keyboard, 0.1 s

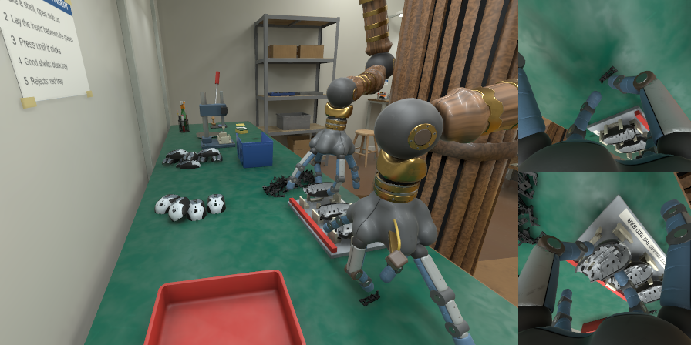R 204 320 744, -10 99 -3, 25 0 -97, 57, tips 0 -38 178, 116 0 177, 0 39 178, -116 0 177. L 213 349 373, 4 100 8, -91 7 -40, 23, tips 0 22 179, 146 0 157, 0 -21 179, -146 0 157. Camera 401, -1 35 94, 100 1 0

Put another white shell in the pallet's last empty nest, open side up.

R> f6 w1 x15
